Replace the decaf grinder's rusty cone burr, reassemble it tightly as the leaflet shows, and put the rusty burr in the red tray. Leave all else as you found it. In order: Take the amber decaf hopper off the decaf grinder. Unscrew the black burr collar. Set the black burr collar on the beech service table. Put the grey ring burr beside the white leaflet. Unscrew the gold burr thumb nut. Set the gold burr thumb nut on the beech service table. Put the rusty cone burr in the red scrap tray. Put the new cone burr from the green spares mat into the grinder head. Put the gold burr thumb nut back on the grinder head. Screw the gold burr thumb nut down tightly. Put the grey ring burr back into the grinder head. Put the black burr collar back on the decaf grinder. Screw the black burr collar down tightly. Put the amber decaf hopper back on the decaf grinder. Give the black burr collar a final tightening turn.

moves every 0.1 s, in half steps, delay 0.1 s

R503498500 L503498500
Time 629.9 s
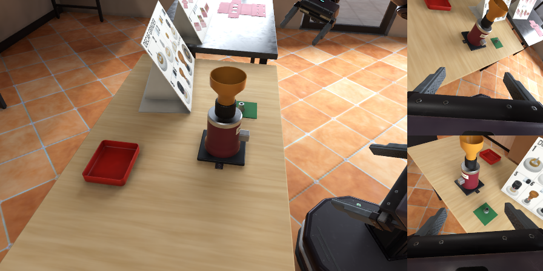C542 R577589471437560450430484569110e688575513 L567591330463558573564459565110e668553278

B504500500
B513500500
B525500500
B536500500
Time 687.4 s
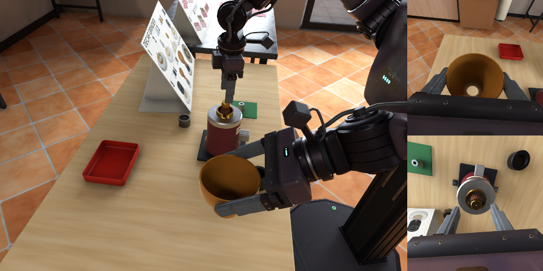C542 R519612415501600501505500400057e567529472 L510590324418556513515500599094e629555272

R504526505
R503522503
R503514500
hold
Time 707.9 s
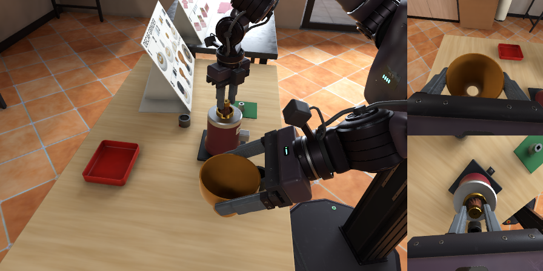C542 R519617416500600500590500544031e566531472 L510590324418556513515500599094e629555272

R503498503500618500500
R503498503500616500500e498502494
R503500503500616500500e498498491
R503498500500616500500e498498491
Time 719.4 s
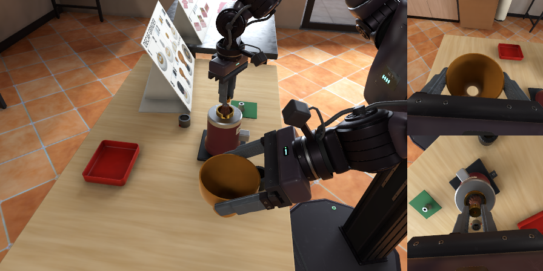C542 R519612415501600500435501424021e571521467 L510590324418556513515500599094e629555272

R495526427500554500500
R494554412500566500500
R491572412498572501500
R490580419500576503500
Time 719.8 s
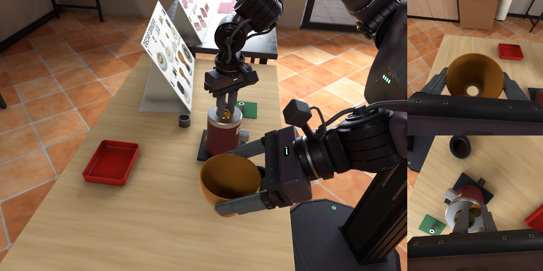C542 R518620398501600501409502458021e563531453 L510590324418556513515500599094e629555272

R487588431500578503500
R484596445498578501500
R480600456498576501500
R480598465500568503500
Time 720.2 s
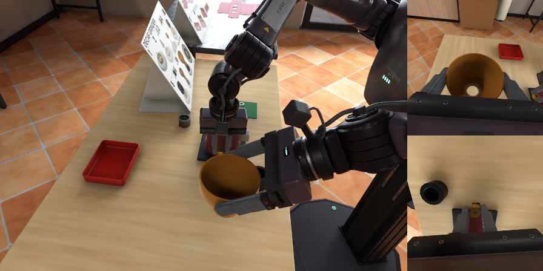C542 R514640383502600500401502516021e558550438 L510590324418556513515500599094e629555272

R487580479500544503500
R495560494500518503500
R500538503
R501524504498500501500
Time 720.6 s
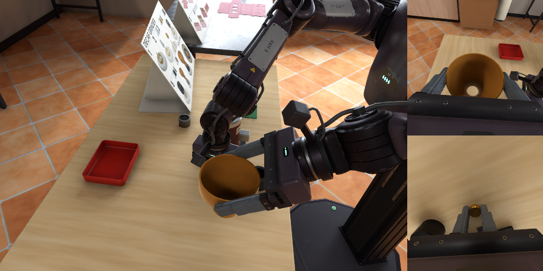C542 R512656378501600501410500543021e557561433 L510590324418556513515500599094e629555272

R501512504
hold
hold
hold
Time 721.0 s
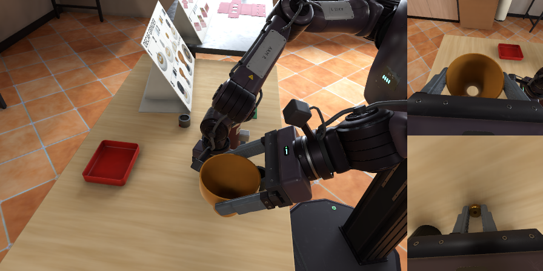C542 R512659379501600500409500542021e557562433 L510590324418556513515500599094e629555272

R503498503500500500517
hold
hold
hold
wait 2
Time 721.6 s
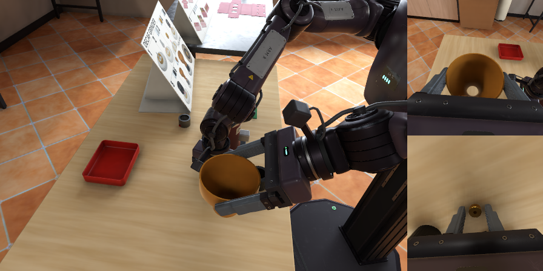C542 R512659379501600500409500542038e557562433 L510590324418556513515500599094e629555272

R503490503
R503474503
R504448505498504501500
R504420507500508500500
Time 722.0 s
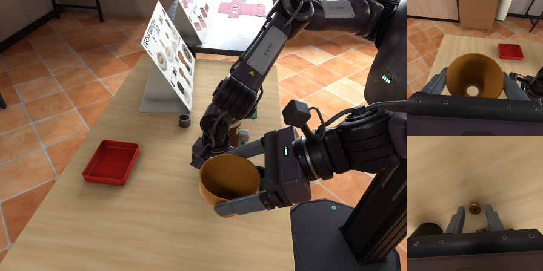C542 R512653379500600500410500544038e557558435 L510590324418556513515500599094e629555272

R507404520494510502500
R509400537485510508500
R509406556474506513500
R509412567466500516500
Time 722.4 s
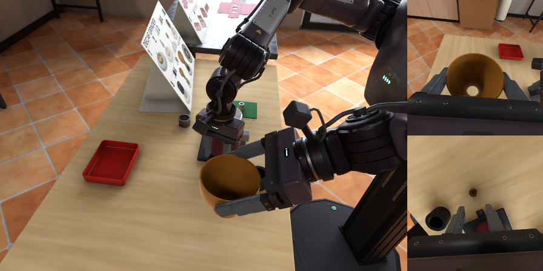C542 R513632386494599489413500549038e557546455 L510590324418556513515500599094e629555272

R511416573462496520500
R512418572460496522500
R515426575459496523500e572510660
R522442576457496524500
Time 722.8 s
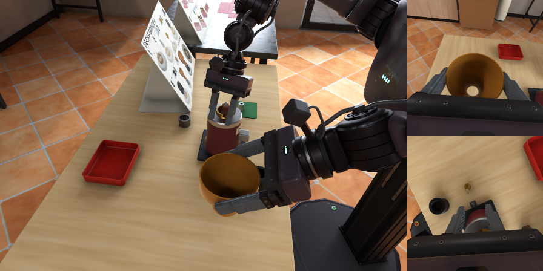C542 R515614402479589460412500547038e568545494 L510590324418556513515500599094e629555272

R528460580456498523500
R532482581455498521500
R535498579455498521500
R524514551466500516500
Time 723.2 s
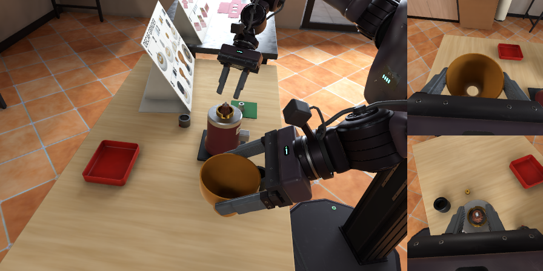C542 R521609419466566433411500545038e595561523 L510590325418556513515500599094e629555272

R508524515480500510500
R492528485490500504500
R486526472496500501500
R488522471
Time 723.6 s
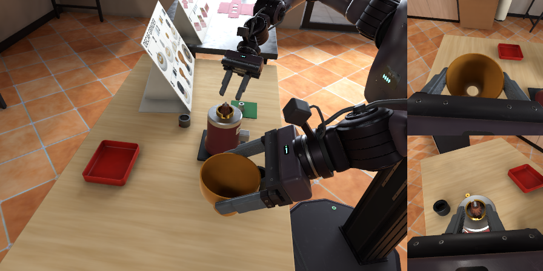C542 R521615418463557427411500545038e598565524 L510590324418556513515500599094e629555272

R490520477
R495510486
R500502494
hold
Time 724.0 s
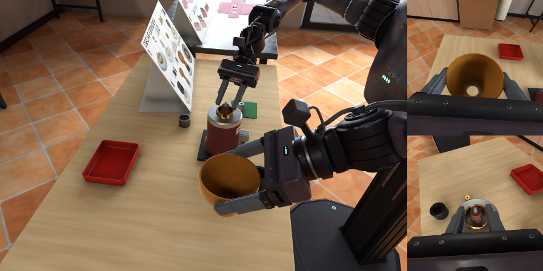C542 R519618414463557427411500545038e593565522 L510590324418556513515500599094e629555272

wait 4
R502498499
hold
hold
R503500500500500500462
hold
hold
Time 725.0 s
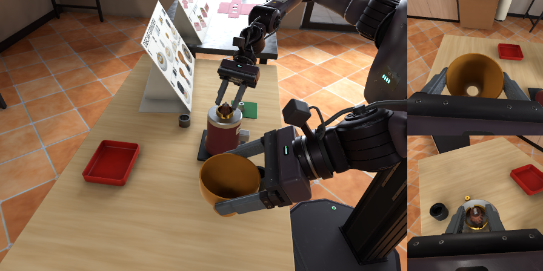C542 R519618414463557427411500545038e593565522 L510590324418556513515500599094e629555272

hold
hold
hold
R503498500
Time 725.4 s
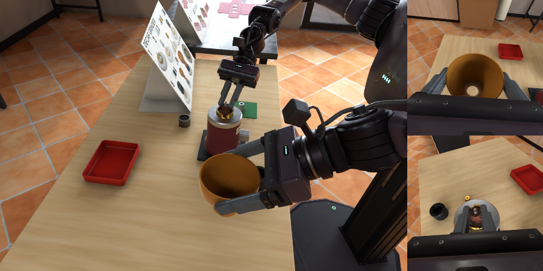C542 R519618414463557427411500545019e593565522 L510590324418556513515500599094e629555272

hold
R503496500
R503480500
R501460502
R501448502
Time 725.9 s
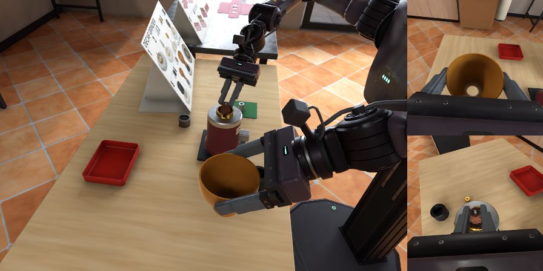C542 R519614414463557427411500545018e594564522 L510590324418556513515500599094e629555272

R500442500e499482498
R479452497502506499500e484476490
R451472493503512497500e461472473
R423502488505518496500e440478459
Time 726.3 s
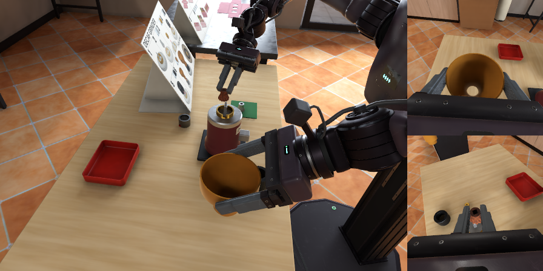C542 R513604414461558429413501549018e590559520 L511590324418556512515500599094e629555272

R402528485504524499500
R395542486504528499500
R395542486503528500500
R395540486503528500500
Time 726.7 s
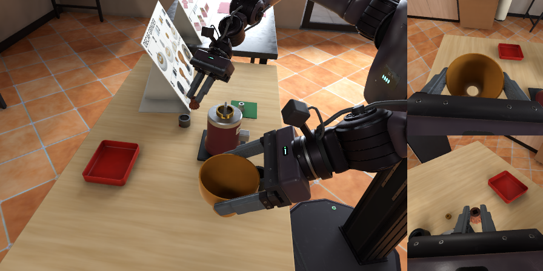C542 R490612410449561440424501565018e576558508 L510590324418556513515500599094e629555272

R395542486501528502500e434508425
R393542485500528503500e438514421
R392542486500528503500e443520414
R393542488498530504500
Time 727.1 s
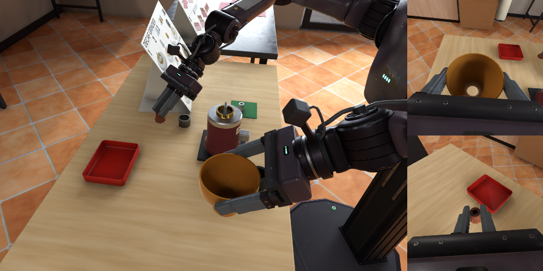C542 R466622406438562452439500579018e562561491 L510590324418556512515500599094e629555272

R393540488497530505500
R397540489497528505500
R404540488498524507500
R431542491498518507500
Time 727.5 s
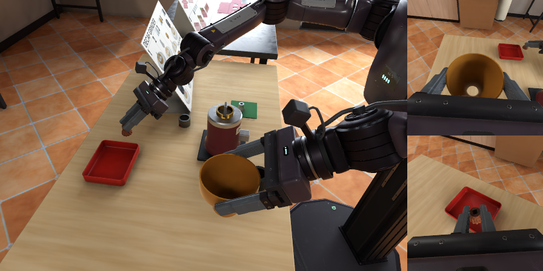C542 R443631403427559464456500590018e554570469 L510590324418556512515500599094e629555272

R466546498498512504500
R490538504
R501522504
R504510505
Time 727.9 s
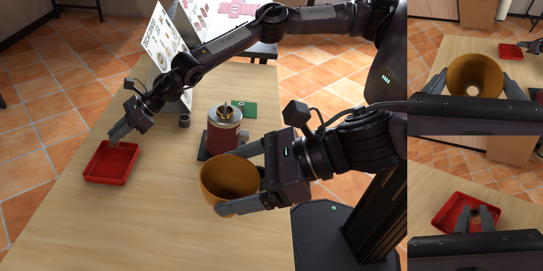C542 R438639402425557468460500592018e554576461 L510590324418556513515500599094e629555272

hold
hold
hold
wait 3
R507496505
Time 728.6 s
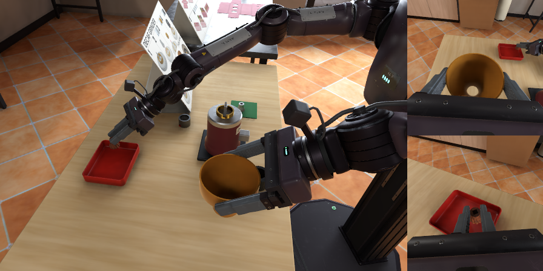C542 R438640402425557468460500592018e554577461 L510590324418556513515500599094e629555272

hold
hold
hold
R501518502
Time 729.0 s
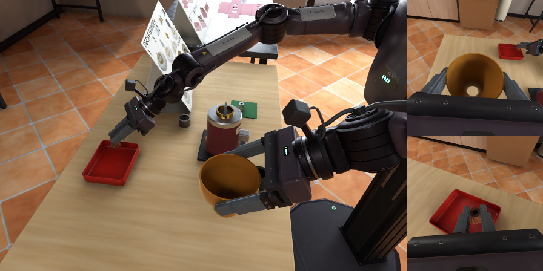C542 R438640402425557468460500592018e554576462 L510590324418556513515500599094e629555272

R501538502498500501500
R504546502
R503540503
R503530503
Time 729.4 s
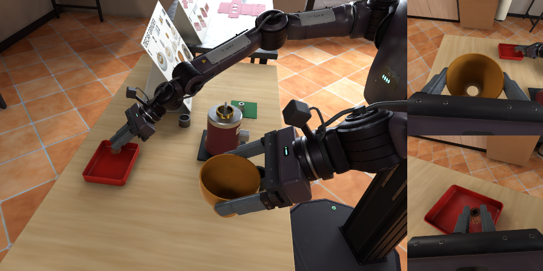C542 R438648402425557467460500592018e554582458 L510590324418556513515500599094e629555272

R505518503
R505506503
hold
R504498502
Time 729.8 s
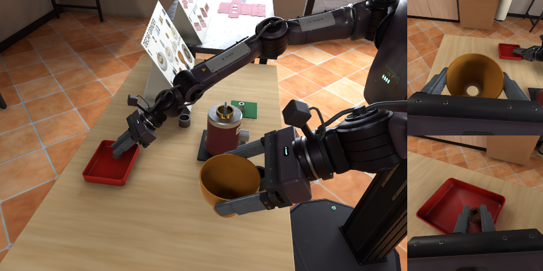C542 R438652402424557467460500592018e555584457 L510590324418556513515500599094e629555272

hold
R504498502500500500516
hold
hold
hold
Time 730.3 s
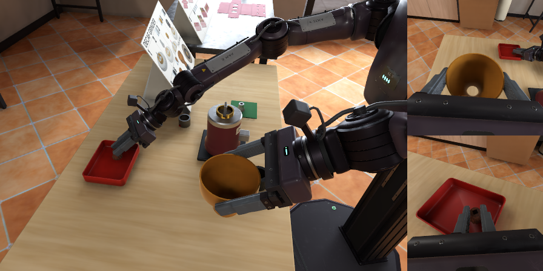C542 R438652402424557467460500592024e555584456 L510590324418556513515500599094e629555272

hold
hold
R505494503
R511484506
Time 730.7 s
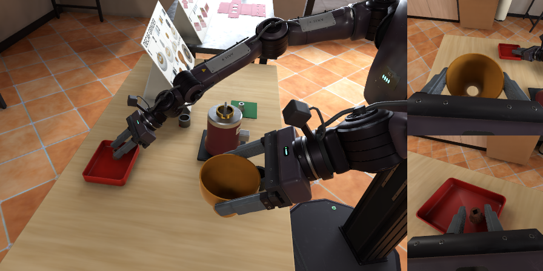C542 R438652402425557467460500592034e555584457 L510590324418556513515500599094e629555272

R516470510
R521460511
R526458514
R544456528499496498500
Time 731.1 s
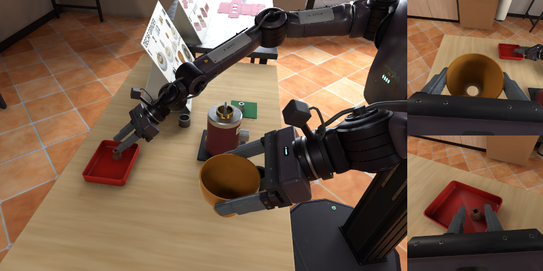C542 R442644404424557467460500592034e554578467 L510590324418556513515500599094e629555272

R564456545500492497500
R580466563503488497500e532458605
R592478574503486497500e544466608
R597486580502484496500e559474606
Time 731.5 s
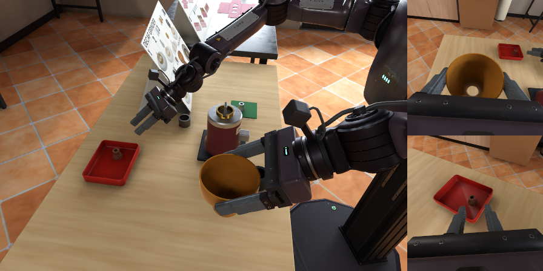C542 R458637417428558463453499589034e562569491 L510590324418556513515500599094e629555272

R597488580500484497500
R597488577500484497500
R597488577500482497500
R599490576500482497500
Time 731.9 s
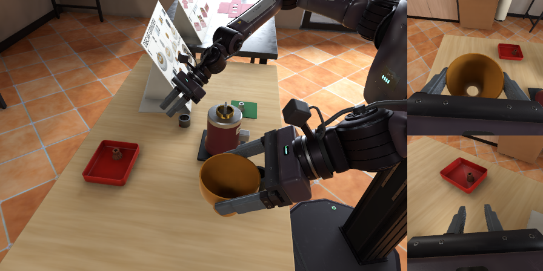C542 R479634434434560455443500582034e579566513 L510590324418556513515500599094e629555272

R600492574500484497500
R603498572500486497500
R603504569500486500500
R606510566500486500500
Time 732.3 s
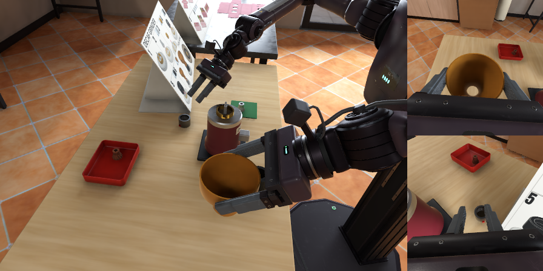C542 R501633450439560448435500576034e603569527 L510590325418556513515500599094e629555272

R607516563499488498500
R608522559499488498500
R610526555500490500500e620520503
R610530552502490499500e612518494
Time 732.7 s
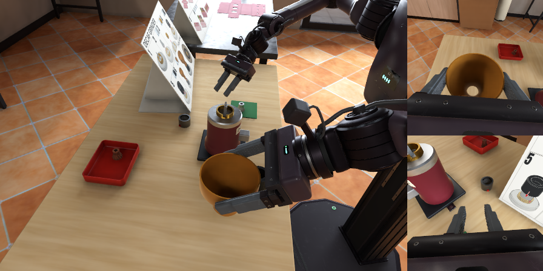C542 R524638463444560443429500570034e631574531 L510590325418556513515500599094e629555272

R606534548500492500500e604510485
R590532538500494500500e582500484
R566524527e555494486
R536514516499496498500e527496492
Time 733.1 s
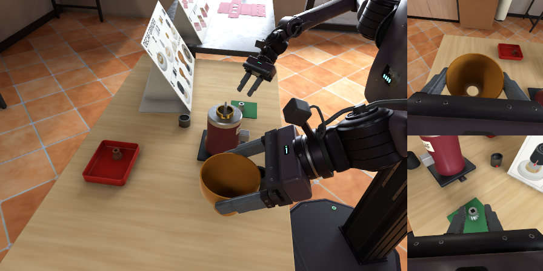C542 R543644471446560441426500567034e650574527 L511590325418556513515500599094e629555272

R512504505
hold
hold
hold
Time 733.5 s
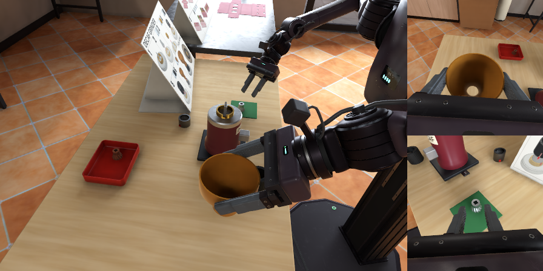C542 R545645472447560440425501566034e651574527 L510590325418556513515500599094e629555272

hold
R502498499
R500500497
hold
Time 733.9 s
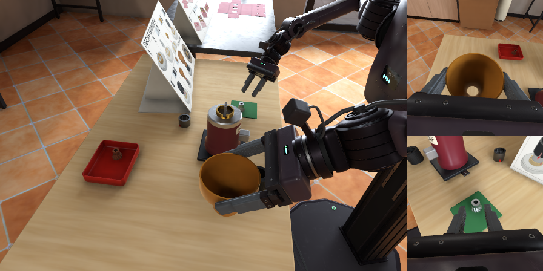C542 R545645472447560440425501566034e651574527 L510590325418556513515500599094e629555272

hold
hold
R487514485503502500500
R471532470
R469532468
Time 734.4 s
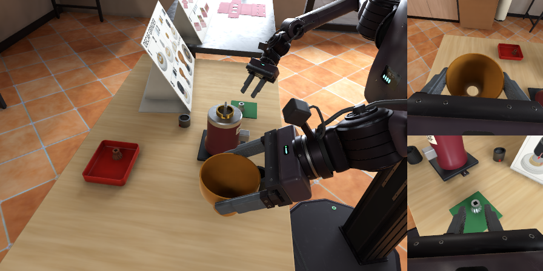C542 R542647469447561441426500567034e645574529 L511590325418556512515500599094e629555272

R479524476
R492512488
hold
R504498499
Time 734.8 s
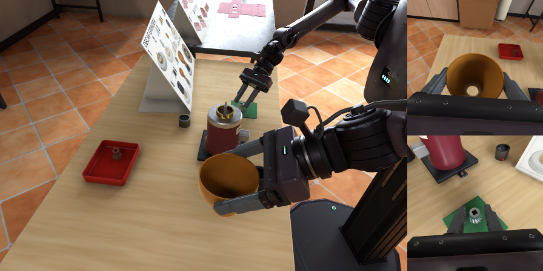C542 R538652465447561441426500567034e639574530 L510590325418556513515500599094e629555272

hold
hold
hold
R500498500
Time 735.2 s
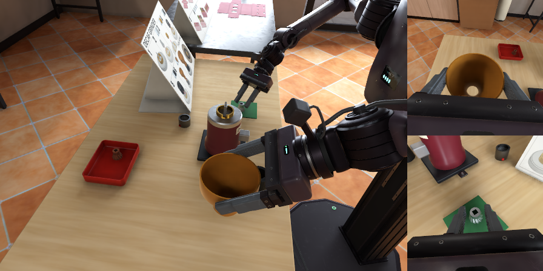C542 R538652465447561441426500567034e639574530 L510590325418556513515500599094e629555272

hold
R502498499
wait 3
R502498499500500500465
hold
hold
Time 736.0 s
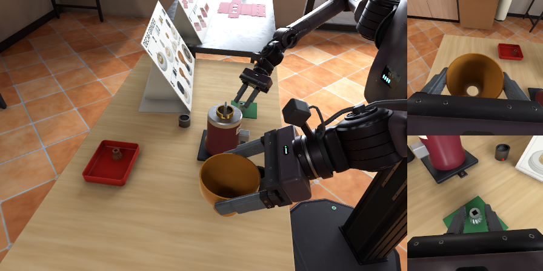C542 R538652465447561441426500567034e638574530 L510590325418556513515500599094e629555272

hold
hold
hold
hold
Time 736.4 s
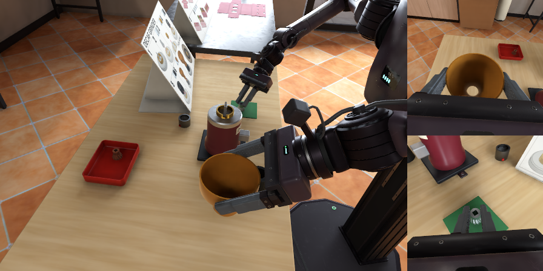C542 R538652465447561441426500567018e638574530 L510590325418556513515500599094e629555272

hold
R503492500
R503478500
R498458491
R492436475500498500500
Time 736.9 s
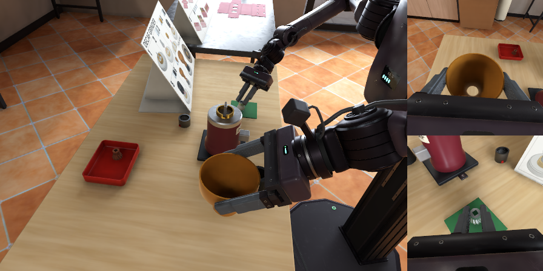C542 R538647464447561441426500567018e640574530 L510590325418556513515500599094e629555272

R485424452500496500500
R476424430500496500500
R470424420498496501500
R468426419498496501500
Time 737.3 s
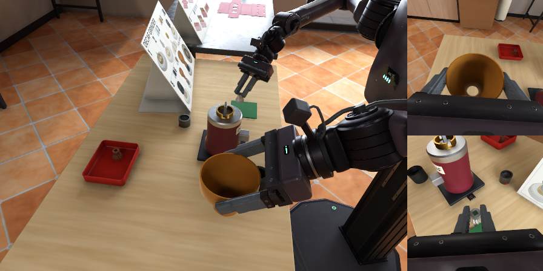C542 R533631451449561439424500565018e632573531 L510590324418556512515500599094e629555272

R471426419501496502500
R473426418501496502500
R471426419498496501500
R471426419498496501500
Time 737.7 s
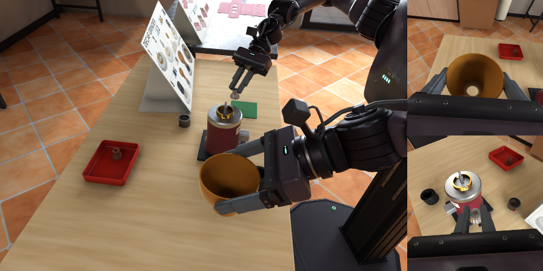C542 R526615433450560438422500562018e614570530 L510590324418556512515500599094e629555272

R470428420500496500500
R471428422500496500500e407454464
R479452436e430456466
R488494462498498501500e458482476
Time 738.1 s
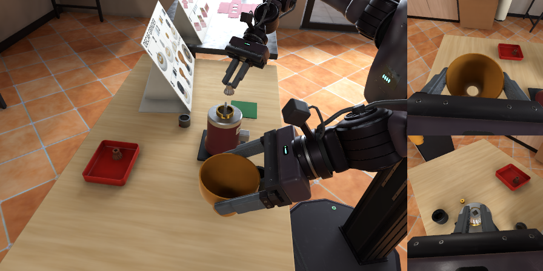C542 R519602416452561437420500560018e595561523 L510590324418556512515500599094e629555272

R497522484498498501500
R500526497
R503518500
hold
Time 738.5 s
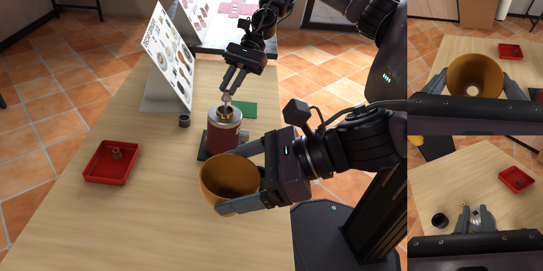C542 R518606414452560436420500560018e593562522 L510590325418556513515500599094e629555272

hold
hold
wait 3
R503498503
hold
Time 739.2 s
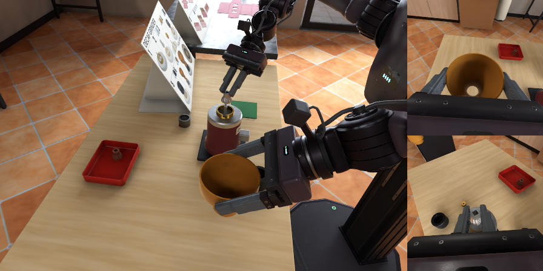C542 R518607414452560436420500560018e593562522 L510590324418556513515500599094e629555272

hold
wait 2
R500500500502502499500
R500502500502504499500
R500506500
